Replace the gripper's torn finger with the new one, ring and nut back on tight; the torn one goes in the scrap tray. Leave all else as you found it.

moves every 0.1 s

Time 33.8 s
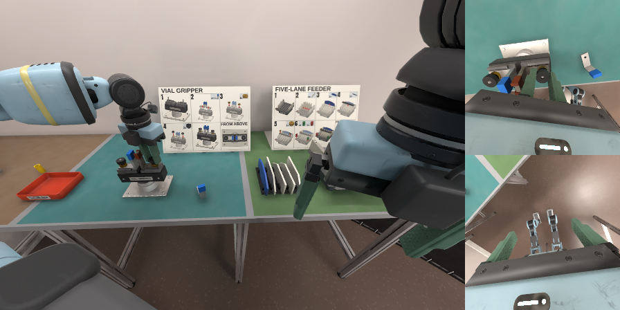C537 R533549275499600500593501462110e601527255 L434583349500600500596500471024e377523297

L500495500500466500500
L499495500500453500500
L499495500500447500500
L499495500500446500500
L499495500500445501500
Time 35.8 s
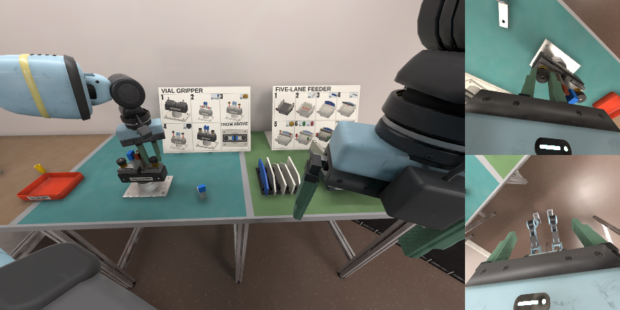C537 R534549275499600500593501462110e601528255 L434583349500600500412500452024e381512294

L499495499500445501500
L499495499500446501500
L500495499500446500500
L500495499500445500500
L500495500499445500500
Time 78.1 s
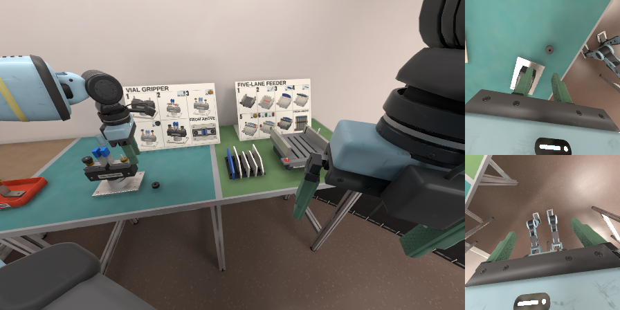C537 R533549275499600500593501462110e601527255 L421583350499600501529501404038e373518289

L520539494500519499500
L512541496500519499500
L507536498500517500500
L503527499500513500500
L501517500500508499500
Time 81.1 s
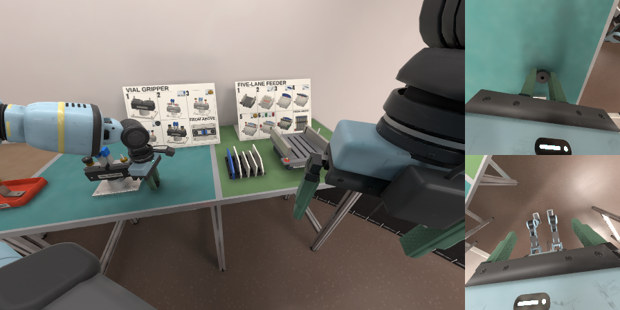C537 R534549275499600500593501462110e601527255 L427611348500600500497500400025e379524298

L500485500
L500481500500499500500
L499474500500494500500
L498467500500489500500
L494459501500483500500e493493489
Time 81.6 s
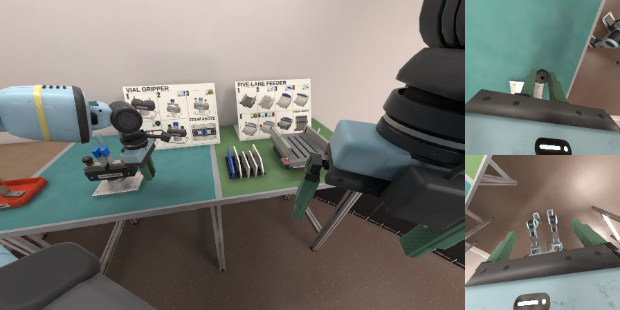C537 R534549275499600500593501462110e601527255 L426597348500600501509501400025e376520295

L489455503500478500500
L481456505500476500500
L475460507499476500500
L468470509499476500500
L463480510500477501500
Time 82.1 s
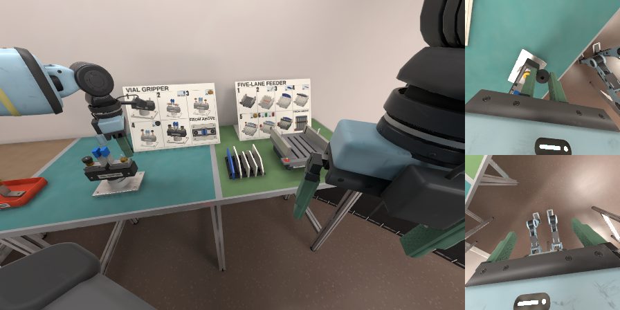C537 R533549275499600500593501462110e601527255 L413576352501600500552500415025e372517288

L468493509500481501500
L479502507500486501500
L490506503500492501500
L497505501
L500503500
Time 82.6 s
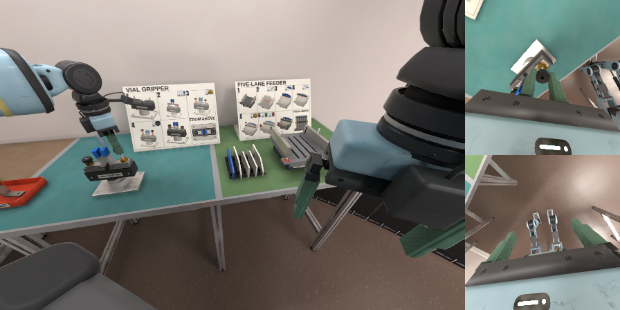C537 R534549275499600500593501462110e601527255 L405577355500600500567500426025e370519286

hold
hold
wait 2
L500503501
L500505501500501500500
L500505501500508500500
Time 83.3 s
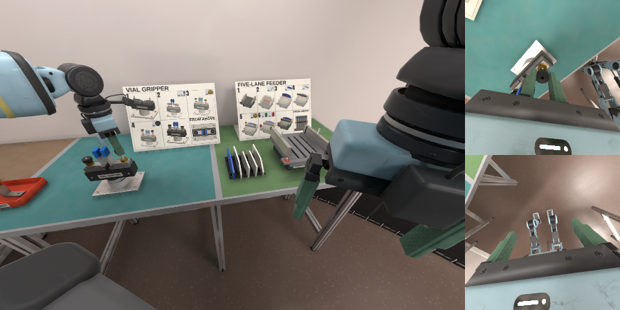C537 R533549275499600500593501462110e601527255 L405578355500600500565500424025e370520286

L500505500500515500500
L500505500500518500500
L500504500500518499500
L500504500500511499500
L500502501
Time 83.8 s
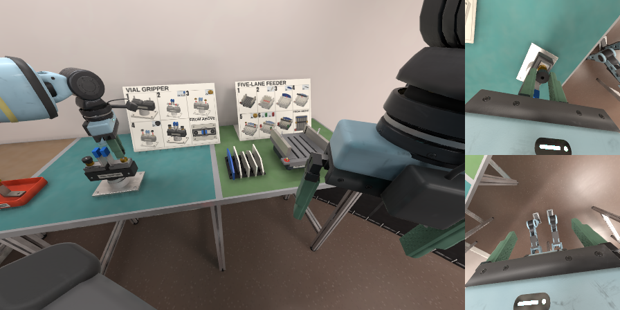C537 R533549275499600500593501462110e601527255 L405580355500600500543500410025e369521286

hold
hold
L500503500
L500507500
L500508500
L500506500500504500500
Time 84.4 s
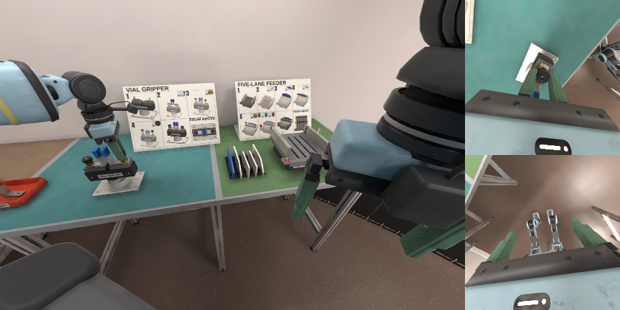C537 R533549275499600500593501462110e601527255 L405582355500600500543500410025e369522287

L500503501500523500500
L500503501500544500500
L500503501500554500500
L500503501501555500500
L500503501501555500500
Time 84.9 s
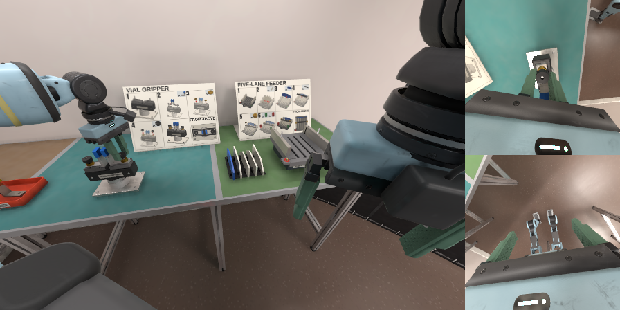C537 R533549275499600501593501462110e601527255 L405582355500600500469500405025e369524287

L500503501500555500500
L500503501500556500500
L500503501500556499500
L500503501500555499500
L500503501500555500500
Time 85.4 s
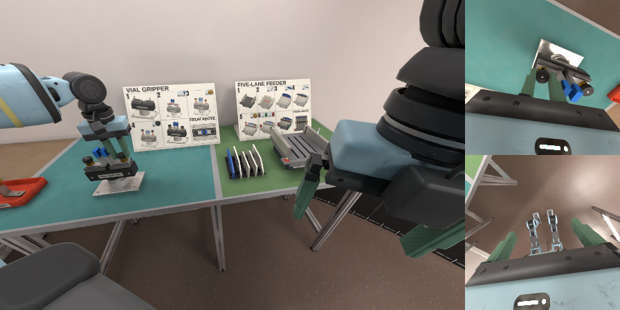C537 R533549275499600501593501462110e601527255 L405582355500600500402500479025e368525287

L500503502500556499500
L501503502500556499500
L501503501500555499500
L501503501500555499500e498508501
L501503501500555499500
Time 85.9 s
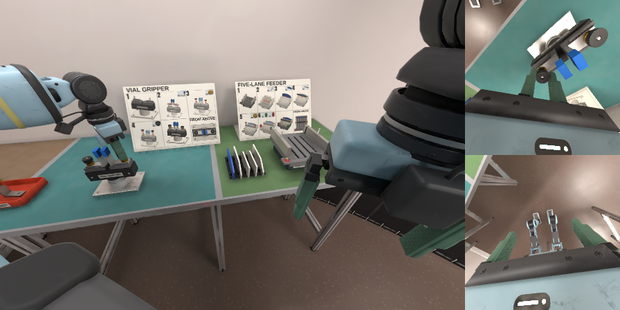C537 R534549275499600501593501462110e601527255 L405583355499600500433500574025e368527288

L501503501500556499500
L501503501500556499500
L501503501500555499500
L501503501500555499500
L501503501500556499500
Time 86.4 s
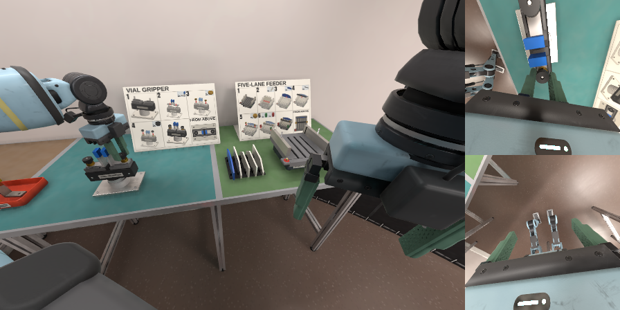C537 R534549276499600501593501462110e601528255 L405583355499600500530500595025e368529288

L501503501500556499500
L501503501500555500500
L501502500500555500500
L501502500500556500500
L501502500499556500500
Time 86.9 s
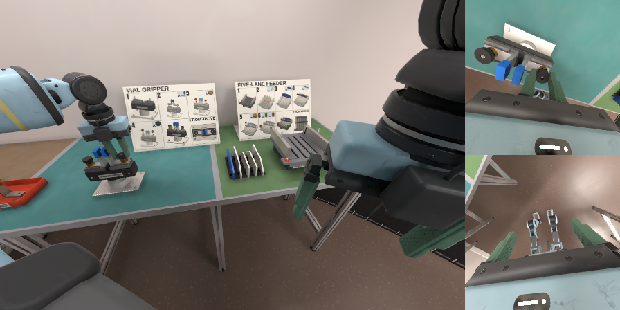C537 R534549275499600500593501462110e601528255 L405583355499600501598500521025e367529288

L501502500499552500500
L501502500500532500500
L500502500500511500500
hold
hold
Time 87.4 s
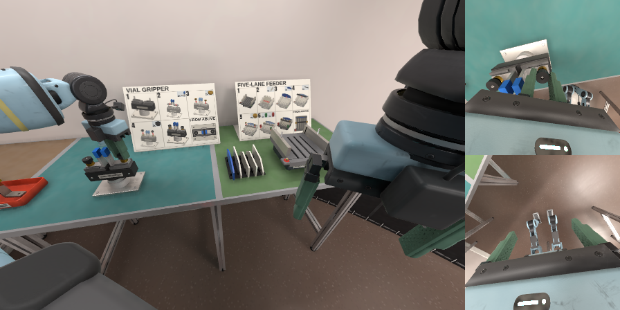C537 R534549275499600501593501462110e601528255 L405583355500600500596501473025e367529288

L500502500500501500515
L500502500500501500508
hold
hold
L501500500500496500500
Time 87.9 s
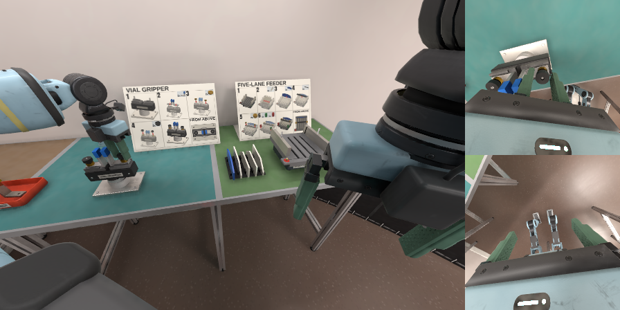C537 R534549275499600500593501462110e601528255 L405583355500600500596501473033e367530288

L501500500500476500500e500503501
L500500500500456500500
L499501500500447500500
L500500500500446500500
L500500500500445500500
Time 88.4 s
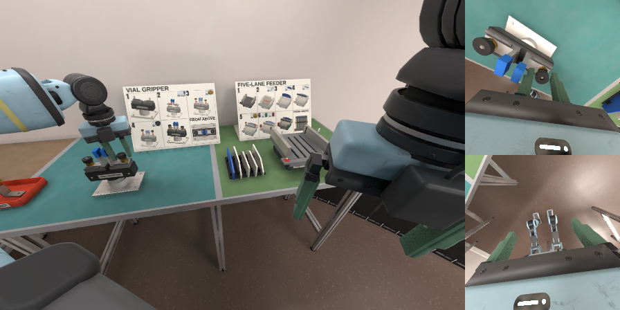C537 R534549275499600500593501462110e601527255 L405583355500600500583500555033e367530288

L500499500500445500500
L500500500500445500500
L500500500499446500500
L500500500499446500500
L500500500500445500500
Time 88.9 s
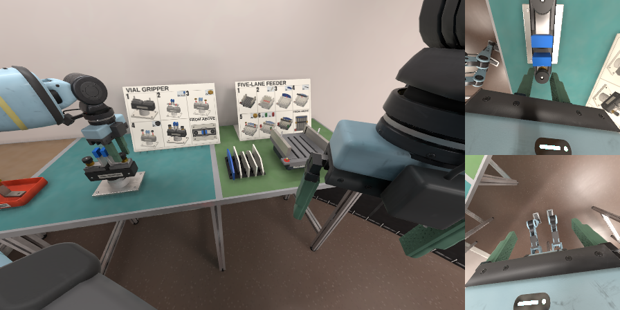C537 R533549275499600500593501462110e601527255 L405583355500600500494500600033e368528288

L500500500500445500500e499501499
L500500500500445500500
L500500500500445501500
L500500500500446500500
L500500500500446500500
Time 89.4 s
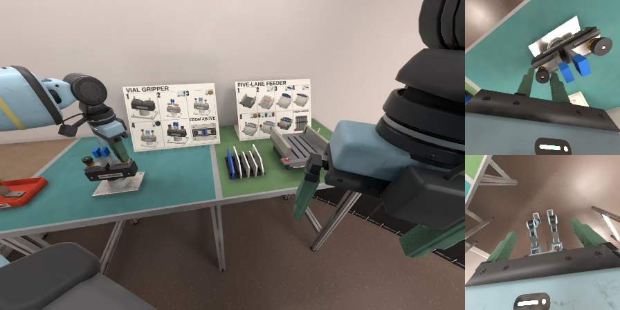C537 R534549275499600500593501462110e601527255 L405583355500600500411500545033e368527287

L500500500500445500500
L500500500500445500500
L500500500500445500500e500500500
L500500500500445500500
L500500500500446500500
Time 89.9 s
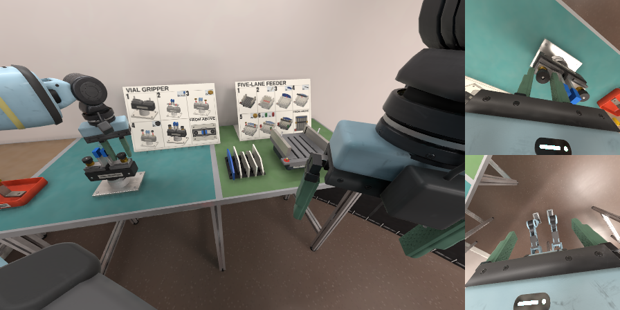C537 R534549275499600500593501462110e601528255 L405583355500600500416500445033e368526287

L500500500500446500500
L500500500500445500500
L500500500500445500500
L500499500500448500500
L500499500500460500500e500500500
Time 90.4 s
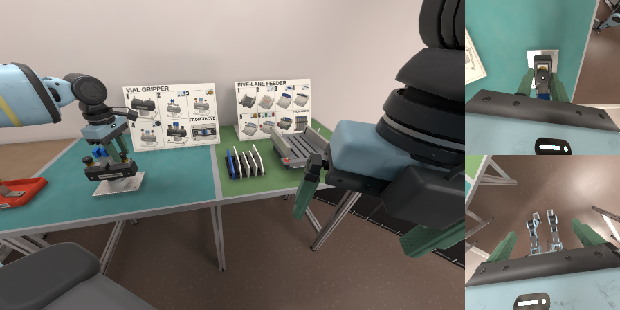C537 R534549275499600500593501462110e601527255 L405583355500600500501500400033e369523287

L500499500500475500500
L500500500500488500500
hold
hold
L500500500500501500467
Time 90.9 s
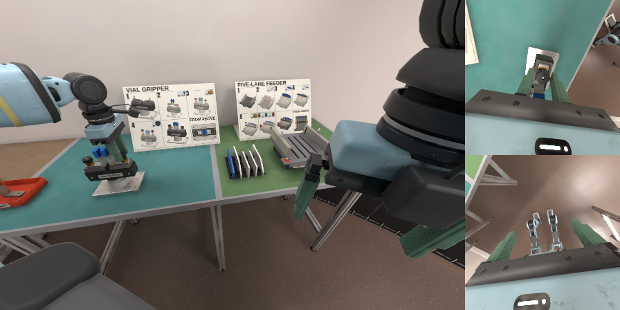C537 R534549275499600500593501462110e601527255 L405583355500600500517500401033e369524287

hold
L500500500
hold
L500500501500503500500
L500500501501523500500
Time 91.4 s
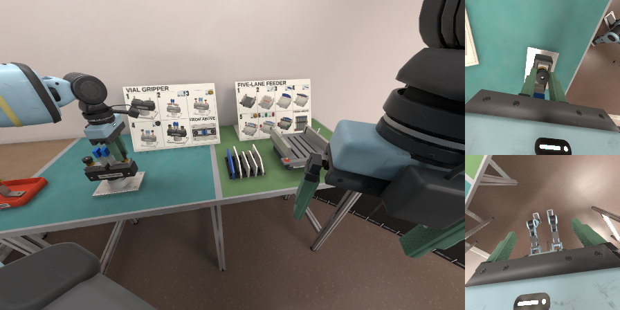C537 R534549275499600500593501462110e601527255 L405583355500600500515500401025e369524287

L500500501501544500500
L500500501500553500500
L500500501500555499500
L500500501500555499500
L500500501500555499500
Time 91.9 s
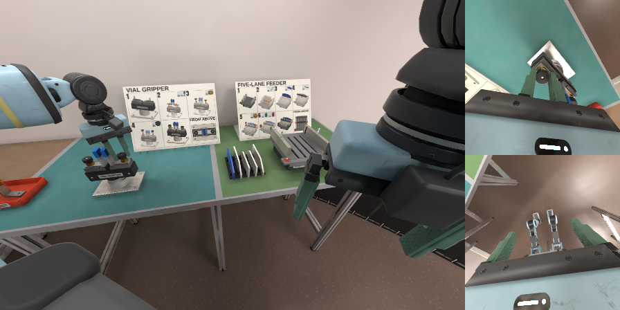C537 R534549275499600500593501462110e601527255 L405583355500600500421500438025e368525287

L500500501501555499500
L500500501501555500500
L500500501500555499500
L501500502500555499500
L501500502501555499500
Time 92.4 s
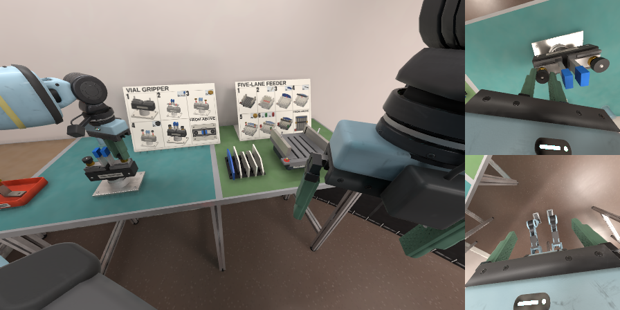C537 R534549275499600501593501462110e601527255 L405583355500600499407500537025e368526288

L501500501501556499500
L501500501500556499500
L501500501500555499500
L501500501500555499500
L501500501500555499500
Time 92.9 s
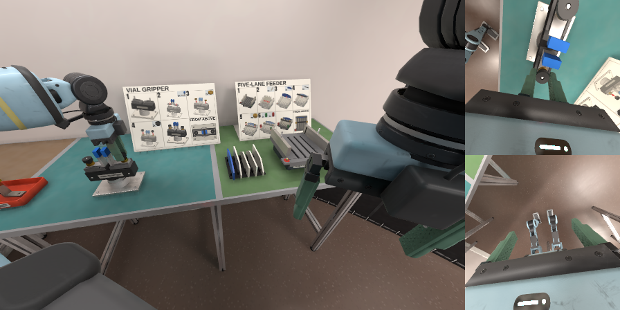C537 R534549275499600500593501462110e601527255 L405583355499600500486500599025e368527288

L501500501500555499500e499506501
L501500501500555499500
L501500501500555499500
L501500501500555499500
L501500501500555499500
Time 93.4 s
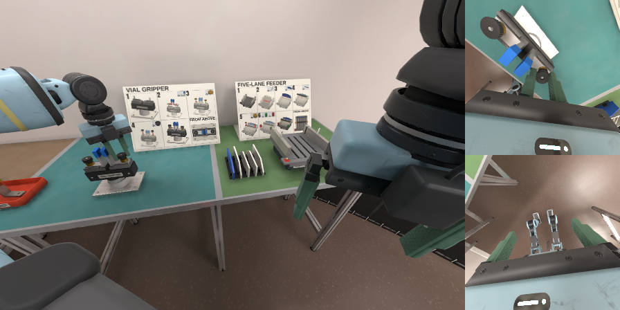C537 R534549275499600500593501462110e601527255 L405583355500600500578500562025e367529288

L501500500500555500500
L501499500500555500500
L501499500500553500500
L501499500500540500500
L501499500500525500500
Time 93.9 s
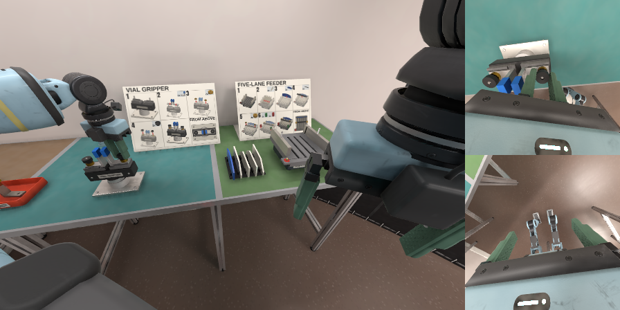C537 R534549275499600500593501462110e601527255 L405583355500600500598501479025e367530288

L500499500500512500500
hold
hold
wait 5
L499498500500500500515
L499498500500500500508
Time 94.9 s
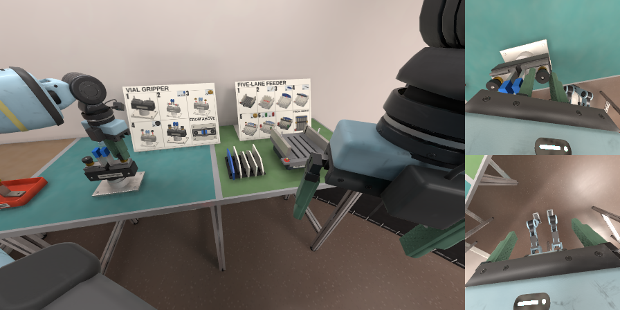C537 R533549275499600500593501462110e601527255 L405582355500600501596500472035e367530287

L500499500
hold
L500501500499488500500
L500500500500466500500
L500500500500450500500e500502501
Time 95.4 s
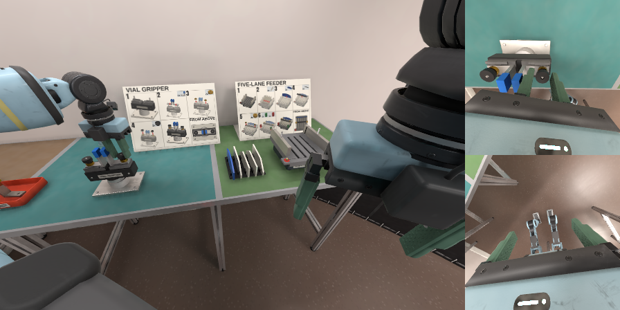C537 R534549275499600500593501462110e601527255 L405582355500600500600500496033e367529287

L500500500500446500500
L499501500500445500500
L500500500500445500500
L500500500500445500500
L500500500500445500500
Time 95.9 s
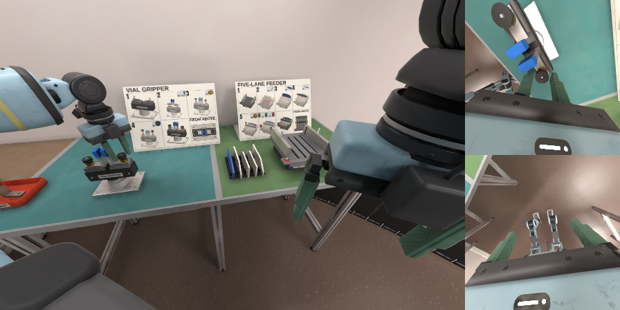C537 R534549275499600500593501462110e601527255 L405583355500600500544500590033e367529287

L500500500499446500500
L501499500499446500500
L500500500500445500500
L500500500500445500500e499501499
L500500500500445500500
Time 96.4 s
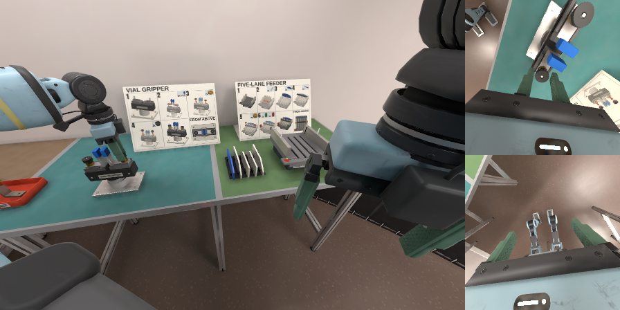C537 R534549275499600500593501462110e601528255 L405583355500600500445500584033e368528287

L500500500500445501500
L500500500499446500500
L500500500500446500500
L500500500500445500500
L500500500500445500500
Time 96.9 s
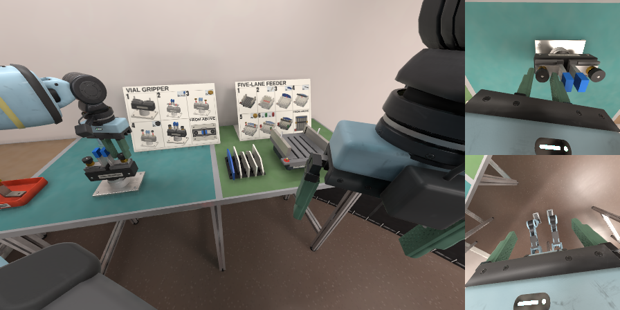C537 R534549275499600500593501462110e601528255 L405583355500600500400500494033e368526287

L500500500500445500500e500500500
L500500500500445500500
L500500500500446500500
L500499500500446500500
L500500500500445500500
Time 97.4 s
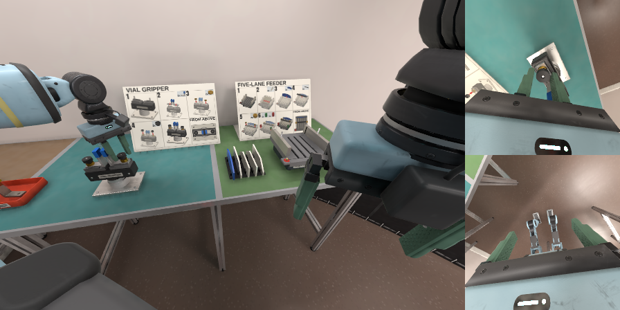C537 R534549275499600500593501462110e601527255 L405583355500600500454500411033e368525287

L500500500500445500500
L500500500500453500500
L500501500500468500500e499501499
L500501500500482500500
hold
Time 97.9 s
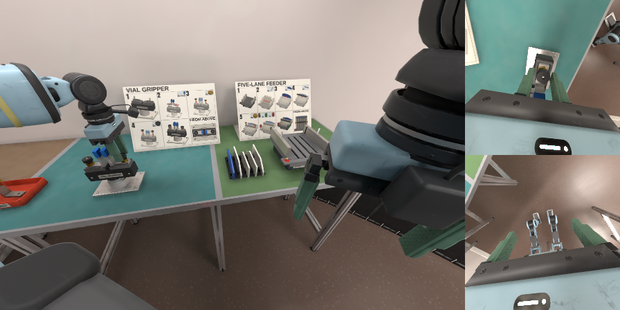C537 R534549275499600500593501462110e601528255 L405583355500600500517500401033e369524287

hold
hold
L500500500500500500467
hold
hold
hold
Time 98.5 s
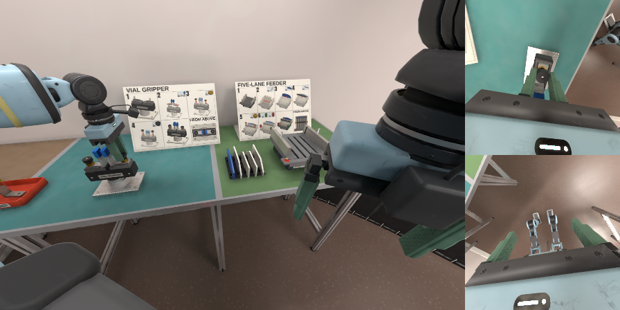C537 R534549275499600500593501462110e601528255 L405583355500600500517500401025e369524287

L500500501501513500500
L500500501501535500500
L500500501500550500500
L500500501500554500500
L500500501500555500500
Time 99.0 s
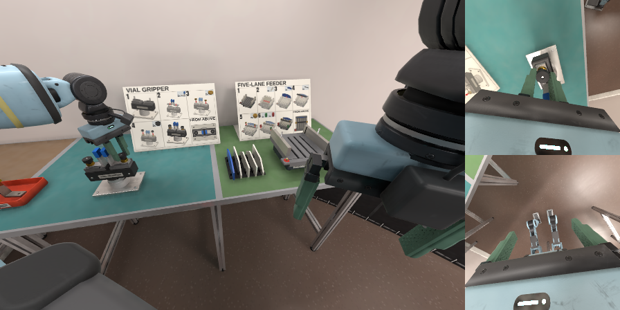C537 R534549275499600500593501462110e601528255 L405583355500600500453500412025e368525287

L500500501500555499500
L500500501500554499500
L500500501500554500500
L500500501501555500500
L500499501501555499500
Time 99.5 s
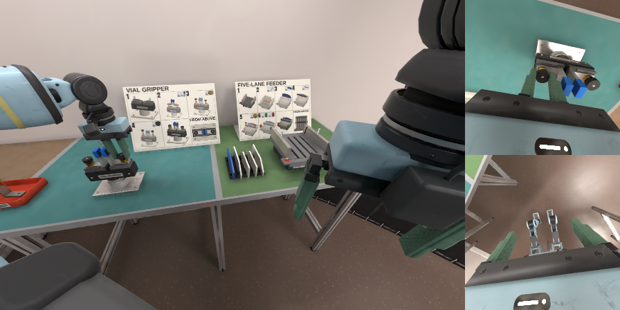C537 R534549275499600500593501462110e601528255 L405583355500600500401500486025e368526287

L500499501500555499500
L500499501500555499500
L500499501500555499500
L500499501500555499500
L499499501500555499500e498505499
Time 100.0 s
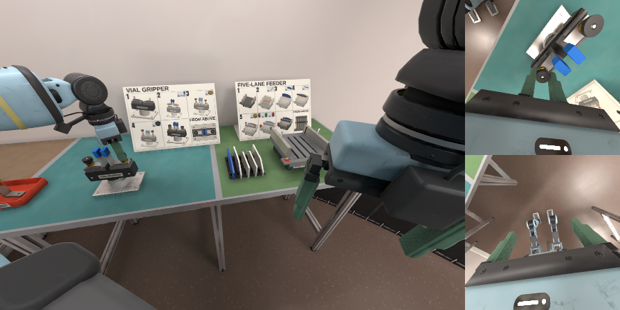C537 R534549275499600500593501462110e601528255 L405583355499600500438500579025e368527288

L499499501500554499500
L499499501500554499500
L499499501500555499500
L499499501500555500500
L499499501500555500500
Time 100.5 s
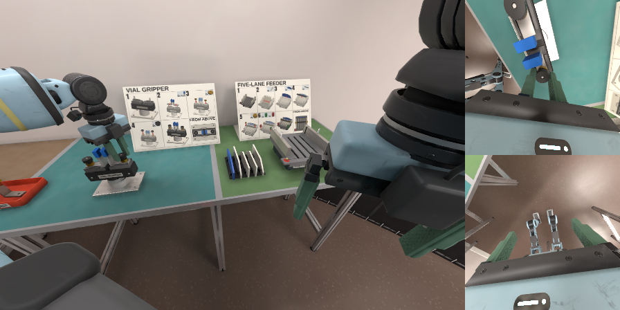C537 R534549275499600500593501462110e601528255 L405583355500600500547500589025e367529288

L499499501500555500500
L499499501500555500500
L499499501500554500500
L499499501500554500500
L500499501500547500500e499505500
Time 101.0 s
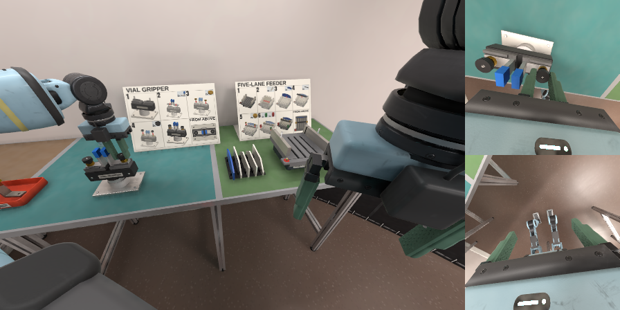C537 R534549275499600500593501462110e601527255 L405583355500600500600500505025e367529288

L500499501500533500500
L500499501500518500500
hold
hold
L500499501500500500500
hold
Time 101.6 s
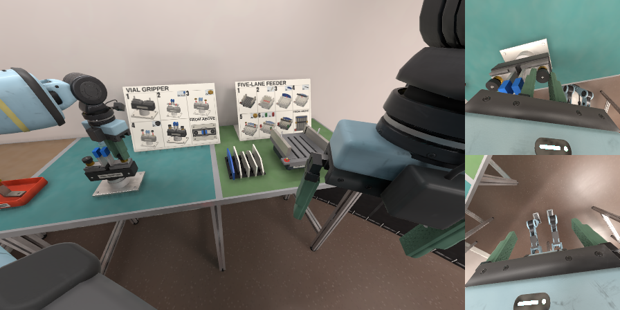C537 R533549275499600500593501462110e601527255 L405583355499600500596501472025e367530288

hold
L500499501500500499514
L500499501500500499508
hold
hold
L500500500500487500500
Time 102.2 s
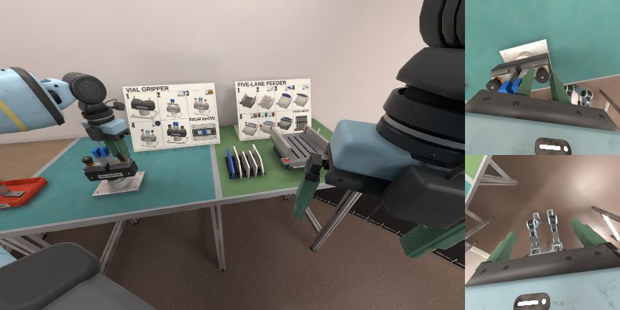C537 R533549275499600500593501462110e601527255 L405583355500600500596500472033e367530288

L500500500500465501500
L500500500500450501500
L500500500500446500500
L500500500500445500500
L500500500500445500500
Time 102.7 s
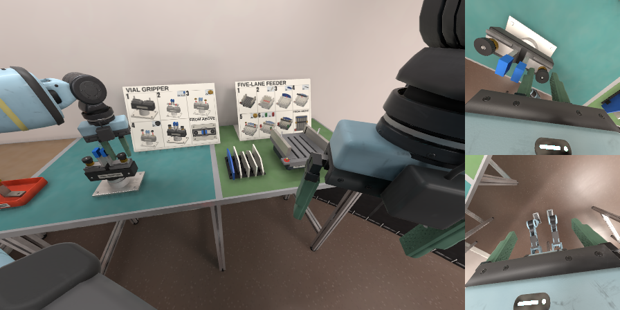C537 R534549275499600500593501462110e601527255 L405583355500600500583500555033e367529288

L500500500500445500500
L500500500500445500500
L500500500500446500500
L500500500500446500500e500501501
L500500500499445500500
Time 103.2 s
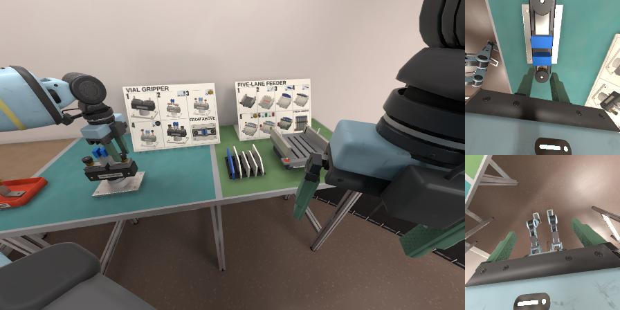C537 R534549275499600500593501462110e601528255 L405583355500600500494500600033e367529287

L500500499499445500500
L500500500500445501500
L500500500500446501500
L500500500500446500500
L500500500500445500500
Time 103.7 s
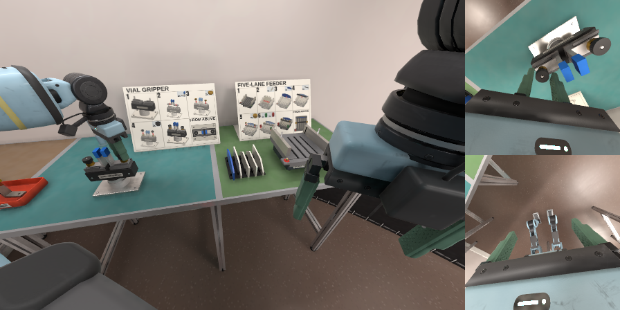C537 R534549276499600500593501462110e601528255 L405583355500600500411500545033e368527287

L500500500500445500500
L500500500500445500500e500501500
L500500500500445500500
L500500500500446500500
L500499500500446500500
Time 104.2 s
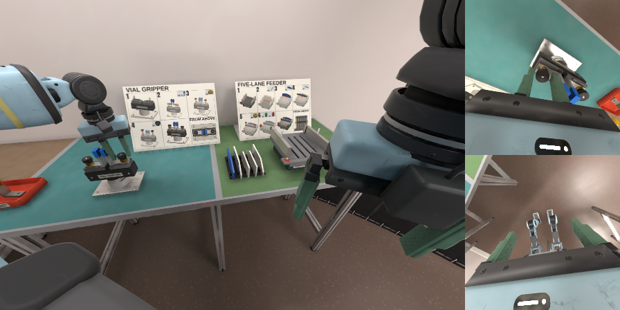C537 R534549275499600500593501462110e601527255 L405583355500600500416500446033e368526287

L500500500500445500500
L500500500500445500500
L500500500500445500500
L500500500500453500500
L500501500500468500500
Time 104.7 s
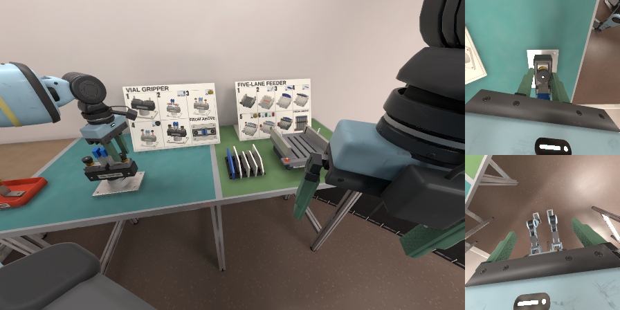C537 R533549275499600500593501462110e601527255 L405583355500600500501500400033e369523287

L500500500500483500500
L500500500500493500500
hold
hold
L500500500500501500467
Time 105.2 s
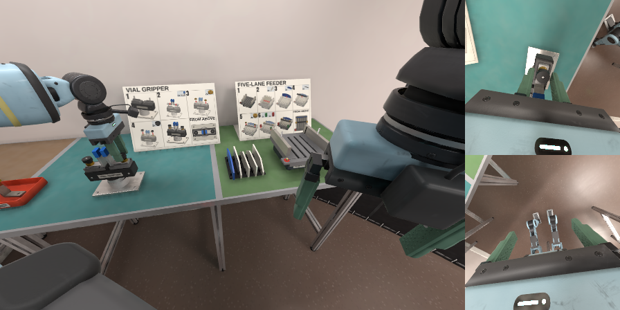C537 R533549275499600500593501462110e601527255 L405583355500600500517500401033e369523287

Le499504501
hold
hold
L500500501501512500500
L500500501501534500500
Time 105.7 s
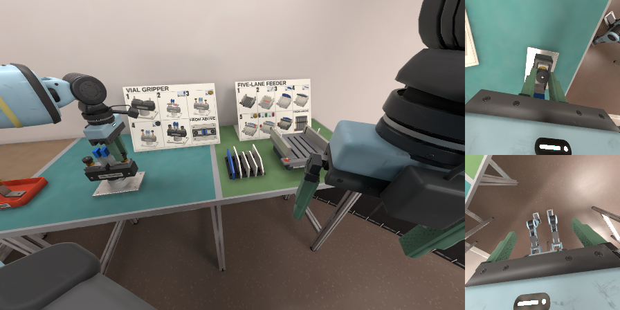C537 R534549275499600500593501462110e601528255 L405583355500600500509500400025e368525287

L500500501500550500500
L500500501501554500500
L500500501501555500500
L500500501500555500500
L500500501500555500500
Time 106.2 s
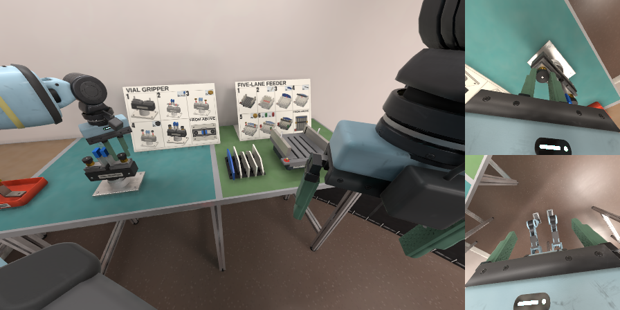C537 R534549275499600500593501462110e601528255 L405583355500600500421500439025e368526287

L500500501500555499500
L500500501500554499500
L500500501501554499500
L500500501501555499500
L500500501500555499500
